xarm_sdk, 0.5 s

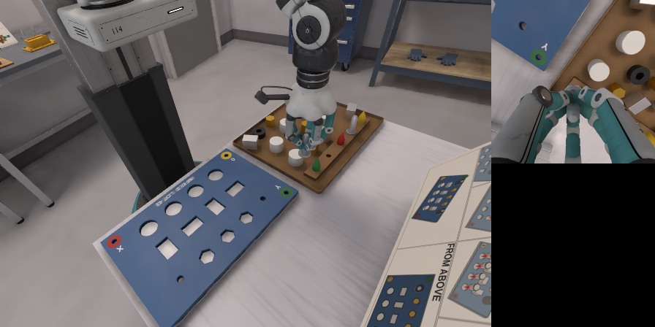R 657 75 125, 0 0 -100, 31 95 0, 11, tips 0 -13 146, 12 -4 147, 8 11 147, -8 11 147, -12 -5 147. Camera 874 -326 513, -51 48 -71, 74 67 -8
arm.set_servo_cartesian([656.6, 74.7, 124.7, 179.9, 0.3, 161.8])
arm.set_gripper_position(58)
arm.move_thumb(0.0, -13.2, 146.2)
arm.move_index(12.3, -4.3, 147.0)
arm.move_middle(8.0, 10.7, 147.1)
arm.move_ring(-8.2, 11.0, 146.6)
arm.move_little(-12.5, -4.6, 147.1)

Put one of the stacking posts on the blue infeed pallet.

arm.set_servo_cartesian([632.1, -40.5, 104.1, 179.9, 0.2, 161.8])
arm.set_gripper_position(0)
arm.move_thumb(0.0, -3.7, 140.8)
arm.move_index(-3.9, 1.6, 137.3)
arm.move_middle(-2.5, -3.5, 136.6)
arm.move_ring(1.7, -1.2, 137.6)
arm.move_little(3.8, 1.6, 137.4)
